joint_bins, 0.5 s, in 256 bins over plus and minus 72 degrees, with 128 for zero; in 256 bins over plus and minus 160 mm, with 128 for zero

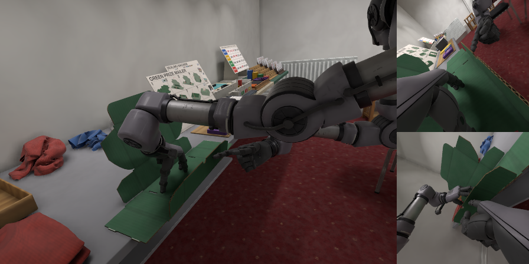R joints -13 1 112 86 -52 25, 423 -40 838, 2 98 19, 98 1 -18, 0, tips 31 82 89, 30 142 99, 5 40 64, -11 38 58, -27 36 55. L joints 57 -15 37 30 -89 -91, 635 2 795, 10 -5 -99, 21 98 -3, 96, tips 15 11 123, 25 -100 126, 5 -106 125, -11 -40 66, -27 -38 59. Torso joints 366. Base. Camera 394 534 1150, 25 -90 -36, -97 -23 -11

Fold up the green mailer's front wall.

127 130 123 138 129 111 0 128 128 128 129 131 124 128 128 128 128 128 128 128 128 128 128 128 128 128 128 128 225 127 128 128 128 128 128 128 128 128 128 128 128 128 128 128 128 128 128 128
